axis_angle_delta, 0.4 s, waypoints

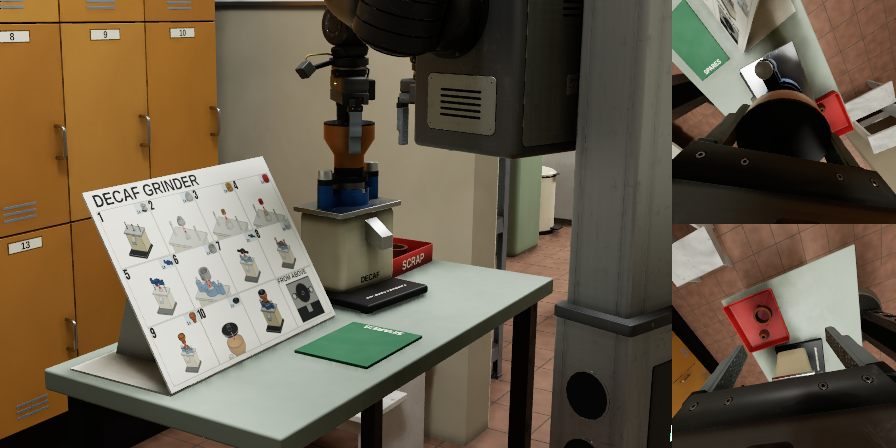R 553 -274 261, 0 0 -100, -99 -17 0, 110. L 523 -44 280, 0 0 -100, 88 -47 0, 91. Base. Camera -813 1095 510, 75 -62 -21, -64 -77 0

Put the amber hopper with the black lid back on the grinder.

right position: 0.0 0.0 0.0; rotation: 0.08 0.95 0.29 0.1
left position: 0.1 -0.1 -0.2; rotation: -0.97 -0.22 0.06 0.2; gripper: 11.0
base: 0.0 0.0 0.0
